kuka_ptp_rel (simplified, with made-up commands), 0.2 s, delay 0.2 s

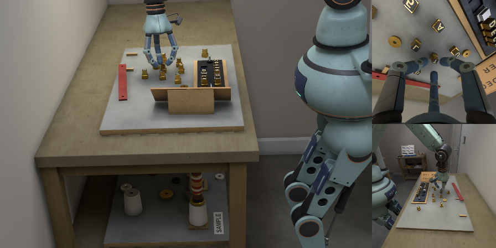R joints 8 40 92 16 49 -123, 527 -28 76, -5 20 -98, -24 95 21, 29, tips 0 -22 147, 19 11 146, -20 11 147. Torso joints 316. Base. Camera 390 1538 722, 4 -87 -49, -100 -2 -4

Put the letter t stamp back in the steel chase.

PTP_REL {A1 -2.41, A2 -1.08, A3 1.89, A4 -6.35, A5 -3.13, A6 7.74}
GRIP(28.7)
